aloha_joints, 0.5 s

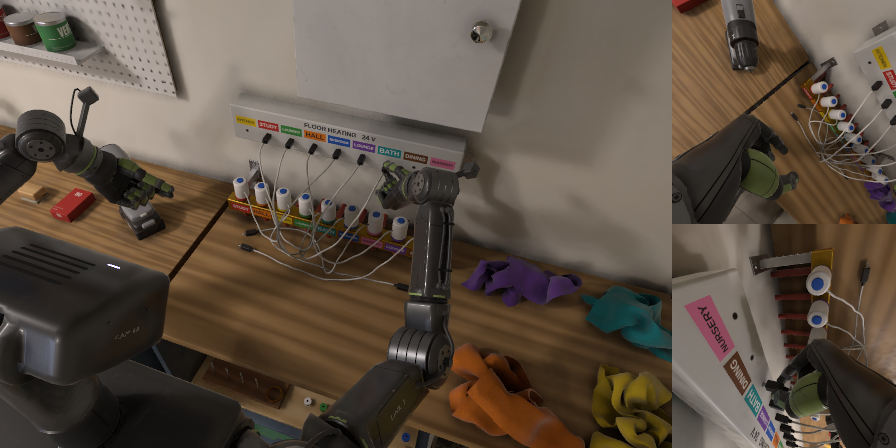R joints 65 20 -21 68 57 -80 152, 715 -157 243, 71 70 -5, 1 -8 -100, 1, tips 16 34 124, 16 56 126, 6 45 62, -10 43 56, -22 42 51. L joints 82 68 -47 116 100 -89 136, 441 218 299, 24 -86 -44, -36 -50 78, 16, tips 15 -25 124, 15 -68 126, 6 -44 74, -10 -40 66, -21 -39 59. Torso joints 427. Base. Camera -59 -299 875, 66 22 -72, 33 -94 1
[1.426, 1.194, -0.823, 2.029, 1.741, -1.545, 2.371, 0.17, 0.015, -0.025, 0.124, 0.015, -0.068, 0.126, 0.006, -0.044, 0.074, -0.010, -0.040, 0.066, -0.021, -0.039, 0.059, 1.140, 0.353, -0.373, 1.188, 0.996, -1.395, 2.658, 0.01, 0.016, 0.034, 0.124, 0.016, 0.056, 0.126, 0.006, 0.045, 0.062, -0.010, 0.043, 0.056, -0.022, 0.042, 0.051, 0.427, 0.000, 0.000, 0.000]

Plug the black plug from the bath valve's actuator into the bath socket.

[1.425, 1.192, -0.824, 2.026, 1.740, -1.544, 2.369, 0.17, 0.015, -0.025, 0.124, 0.015, -0.068, 0.126, 0.006, -0.044, 0.074, -0.010, -0.040, 0.066, -0.022, -0.039, 0.059, 1.156, 0.342, -0.376, 1.153, 0.993, -1.385, 2.644, 0.01, 0.020, 0.061, 0.112, 0.021, 0.029, 0.112, 0.006, 0.045, 0.063, -0.010, 0.043, 0.056, -0.021, 0.042, 0.051, 0.427, 0.000, 0.000, 0.000]
